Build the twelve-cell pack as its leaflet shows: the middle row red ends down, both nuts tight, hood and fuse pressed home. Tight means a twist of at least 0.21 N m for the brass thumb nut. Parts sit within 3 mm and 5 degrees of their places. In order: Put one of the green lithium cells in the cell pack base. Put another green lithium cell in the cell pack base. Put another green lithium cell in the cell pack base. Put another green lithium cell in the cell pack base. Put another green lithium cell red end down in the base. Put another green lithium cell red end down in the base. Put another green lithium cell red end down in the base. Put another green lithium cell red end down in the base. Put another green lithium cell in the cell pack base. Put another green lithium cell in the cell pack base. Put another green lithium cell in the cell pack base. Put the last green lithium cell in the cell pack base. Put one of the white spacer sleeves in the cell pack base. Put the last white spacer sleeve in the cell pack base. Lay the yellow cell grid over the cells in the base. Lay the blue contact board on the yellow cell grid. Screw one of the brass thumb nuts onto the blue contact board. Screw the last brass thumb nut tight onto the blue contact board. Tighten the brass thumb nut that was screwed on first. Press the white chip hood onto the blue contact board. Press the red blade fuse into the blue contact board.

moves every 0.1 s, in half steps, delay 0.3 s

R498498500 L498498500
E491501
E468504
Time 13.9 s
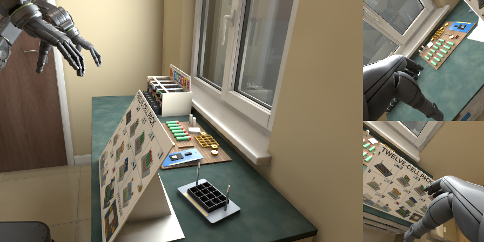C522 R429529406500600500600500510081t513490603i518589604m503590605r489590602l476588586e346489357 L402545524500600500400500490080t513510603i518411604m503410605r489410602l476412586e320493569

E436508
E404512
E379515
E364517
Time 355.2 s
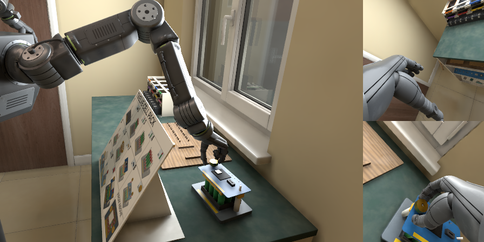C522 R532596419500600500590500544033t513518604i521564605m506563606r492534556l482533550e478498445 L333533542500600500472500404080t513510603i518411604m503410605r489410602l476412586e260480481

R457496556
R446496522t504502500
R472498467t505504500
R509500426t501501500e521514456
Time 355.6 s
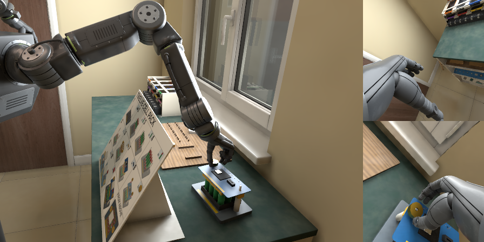C522 R535596422500600500590501544034t508514604i520561605m505561605r492534556l482533550e479499444 L333533541500600500472500404080t513510603i518411604m503410605r489410602l476412586e260480481

R538500438
R548500478
R522500531
R490498566
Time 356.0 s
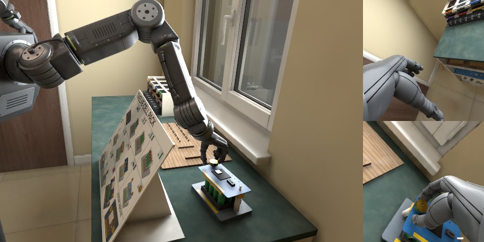C522 R532596419500600500590500544033t513517605i520564606m506563606r492534556l482533550e478498445 L333533542500600500472500404080t513510603i518411604m503410605r489410602l476412586e260480481

R457498556
R446496522
R472498467t504505500e504496487
R509498426t501502500e521512454
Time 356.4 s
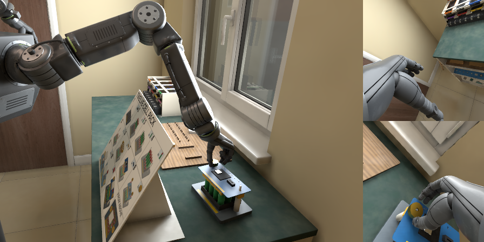C522 R535596422499600500590501544035t508514605i520561605m505561605r492534556l482533550e479500444 L333533541500600500472500404080t513510603i518411604m503410605r489410602l476412586e260481481

R538500438
R546502476
R522500531
R490498566
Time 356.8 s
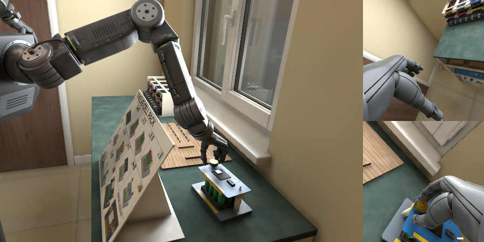C522 R532596419500600500590500544033t513518605i520564606m506563606r492534556l482533550e478498444 L333533542500600500472500404080t513510603i518411604m503410605r489410602l476412586e260480481

R457496556
R446496522t504502500
R472498467e504496487
R509500426e523514457
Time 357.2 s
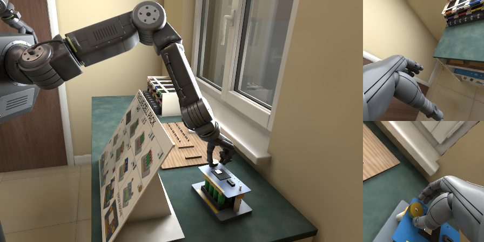C522 R536596421499600500590501544033t509516605i520561605m505561605r492534556l482533550e479500444 L333533541500600500472500404080t513510603i518411604m503410605r489410602l476412586e260481481

R538500438e525520455
R548500478e515516477
R522500531
R490498566
